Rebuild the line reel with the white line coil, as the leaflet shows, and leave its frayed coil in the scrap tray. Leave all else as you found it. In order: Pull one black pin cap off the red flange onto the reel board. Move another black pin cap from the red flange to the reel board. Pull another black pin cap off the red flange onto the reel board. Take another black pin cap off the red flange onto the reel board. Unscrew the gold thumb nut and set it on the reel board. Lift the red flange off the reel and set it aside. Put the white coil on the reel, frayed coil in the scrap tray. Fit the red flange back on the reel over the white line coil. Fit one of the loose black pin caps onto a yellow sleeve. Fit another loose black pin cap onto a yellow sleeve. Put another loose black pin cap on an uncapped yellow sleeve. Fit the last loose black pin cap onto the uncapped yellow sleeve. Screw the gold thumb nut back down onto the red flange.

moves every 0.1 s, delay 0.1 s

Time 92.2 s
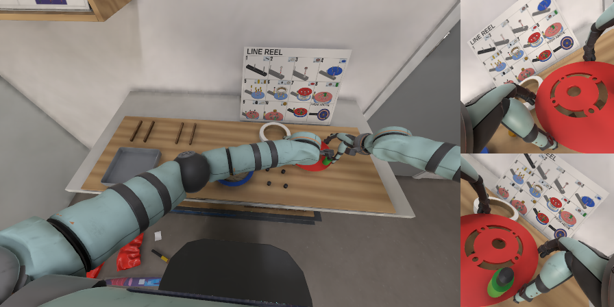C556 R593631340480598500501500600074t513496605i518582605m504583605e630556256 L557631338521598502512500401073t509502604i517415605m504420605e477585294

R498499499 L500499499
R500504499t502502500 L503504499e506495499
R503511499 L505511499e510491499
R503514499 L505514499e510491499
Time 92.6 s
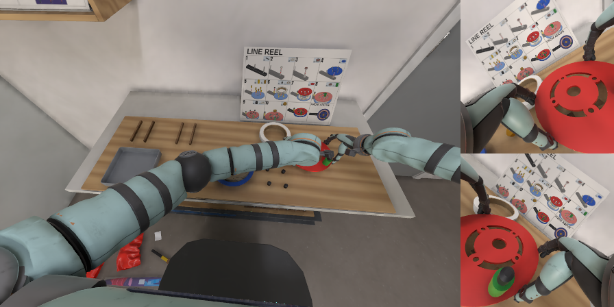C556 R594633341480598500501500600074t513496604i518583606m504583605e630557256 L558633338521598502512500401073t509502604i517415605m504420605e478584294

R501515499 L503514499e510492498
R499513499t503502501 L501512499500500499500e508495498
R498509499i501496500 L500508499e506496498
R497505499 L499504499
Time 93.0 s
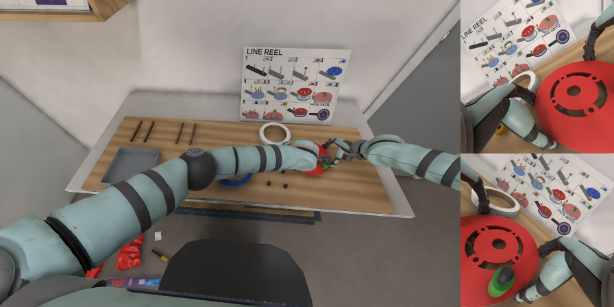C556 R595640341479598500501500600074t513496604i518583606m504583605e629560257 L559640339521598502512500401073t510503604i517415605m504420605e481582294

hold
hold
R500499499t503501501i501498501m500501500 L497499498t503500500
R502498499t503498500i501501501m500504500 L495497498t501500500e497497504
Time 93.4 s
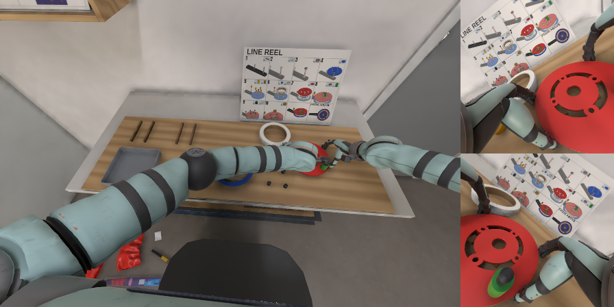C556 R596641341479598500501500600074t513496604i518582605m504583605e628562258 L559641339521598502512500401073t510502604i517415605m504420605e481581294

R504492499t502498500i501502501m500505501 L494491499t499500500i500499500e495491509
R504484499t500497499i500503500m500504500 L493485499t499501500m500499500e494486512
R502479499t498498499i499503499m500501500 L495480499t500506500i500496499m500493500e496483512
R500478499m500499500 L498478499t502505500i500498499e499482509
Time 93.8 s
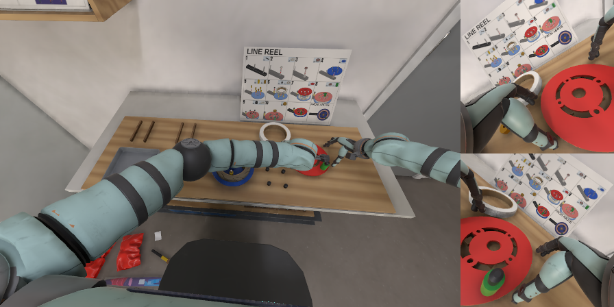C556 R598636341479598500501500600081t515493604i519585606m504588605e629559257 L557637338521598503512500401074t510503604i517413605m504419605e478578298

R499486498m500499500 L499485499i501500500e501488505
Rt499499500 Lt502501500i501501500
hold
hold
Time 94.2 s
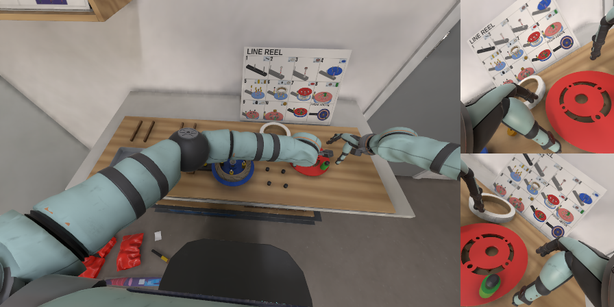C556 R598632341479598500501500600081t513492604i518584606m504587605e630555256 L557632338521598502512500401081t512508604i518415606m504413605e478573301

hold
Li500497499
R498497499 L498498498
L497498498
hold
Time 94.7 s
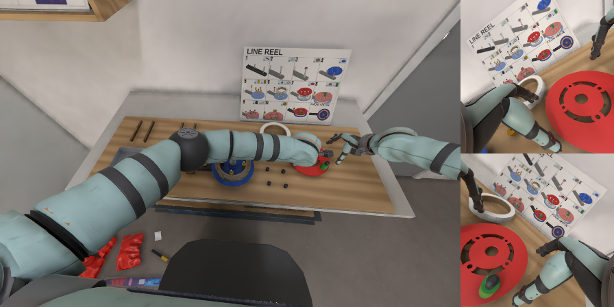C556 R598632341479598500501500600081t513492604i518584606m504587605e630555256 L557632338521598502512500401081t512508604i518416606m504413605e477573301

hold
hold
R497486499500500498500t500508501i500498500m500495500 L499482499500506501500t500493500i500502499m500506500e497486507
R492476501500500496500t500514501i500493500m500489500 L497466499501512503500t500487500i500507499m500512500e489477514
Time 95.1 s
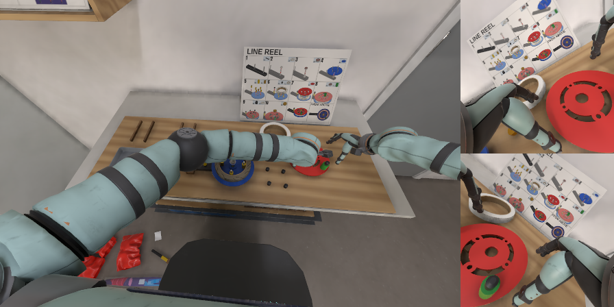C556 R597631341480598500501500600081t513492604i518583606m504587605e630555256 L556631338521598502510500401081t512508604i518416606m504413605e477573301

R480479504500500496500t500513500i500493499m500488500 L484464495502517504500t500487500i500507499m500513500e473479519
R467486508500499496500t500510500m500488500 L470471491502520504500t500488500i500505498m500512500e457484521
R461492511500499496500t500503500i500494499m500493500 L459483489501520504500t500495500i500507499m500505500e450489518
R460497511500500496500t500505500i500497500m500495500 L453494487501519504500t500495500i500505500m500505500e447493513
